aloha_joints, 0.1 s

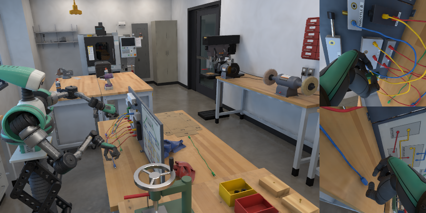R joints 34 14 -66 96 -17 -102 44, 448 -74 39, 6 -59 -81, 100 2 6, 7, tips 18 31 107, 18 63 108, 6 44 74, -10 40 66, -21 39 59. L joints 89 54 -93 121 35 -90 41, 496 234 239, 16 61 -78, -97 23 -1, 7, tips 18 -31 106, 18 -63 108, 6 -44 74, -10 -41 66, -22 -39 59. Torso joints 381. Base. Camera 378 -1476 854, 27 91 -31, 96 -29 -4
[1.556, 0.945, -1.620, 2.108, 0.604, -1.575, 0.723, 0.08, 0.018, -0.031, 0.106, 0.018, -0.063, 0.108, 0.006, -0.044, 0.074, -0.010, -0.041, 0.066, -0.022, -0.039, 0.059, 0.592, 0.251, -1.159, 1.668, -0.297, -1.786, 0.769, 0.08, 0.018, 0.031, 0.107, 0.018, 0.063, 0.108, 0.006, 0.044, 0.074, -0.010, 0.040, 0.066, -0.021, 0.039, 0.059, 0.381, 0.000, 0.000, 0.000]

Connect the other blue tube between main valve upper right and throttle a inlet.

[1.547, 0.942, -1.627, 2.106, 0.595, -1.570, 0.731, 0.07, 0.018, -0.031, 0.106, 0.018, -0.063, 0.108, 0.006, -0.044, 0.074, -0.010, -0.040, 0.065, -0.021, -0.039, 0.059, 0.596, 0.256, -1.170, 1.658, -0.286, -1.780, 0.785, 0.08, 0.018, 0.030, 0.107, 0.018, 0.063, 0.108, 0.006, 0.044, 0.074, -0.010, 0.040, 0.065, -0.021, 0.039, 0.059, 0.383, 0.000, 0.000, 0.000]
